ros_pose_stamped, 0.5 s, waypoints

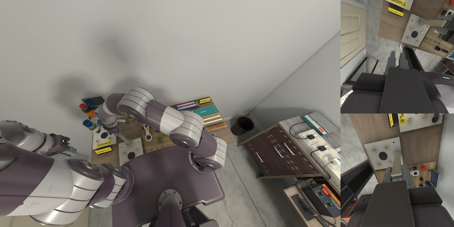R 354 223 267, 0 11 -99, 100 0 0, 28. L 232 372 416, 0 0 -100, 14 -99 0, 13. Base. Camera 7 -16 931, 50 -14 -86, -27 -96 0
right_pose: {position: {x: 0.3538, y: 0.2226, z: 0.2674}, orientation: {x: -0.704, y: -0.708, z: -0.041, w: 0.040}}
right_gripper: {position: 0.0280}
left_pose: {position: {x: 0.2316, y: 0.3719, z: 0.4165}, orientation: {x: 0.998, y: 0.070, z: 0.002, w: 0.001}}
left_gripper: {position: 0.0127}
base: {forward: 0.0000, left: 0.0000, turn_left: 0.000}

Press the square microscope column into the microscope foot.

right_pose: {position: {x: 0.3538, y: 0.2222, z: 0.2555}, orientation: {x: -0.706, y: -0.706, z: -0.041, w: 0.042}}
right_gripper: {position: 0.0177}
left_pose: {position: {x: 0.2315, y: 0.3718, z: 0.4165}, orientation: {x: 0.998, y: 0.068, z: 0.003, w: 0.001}}
base: {forward: -0.0003, left: 0.0003, turn_left: 0.000}
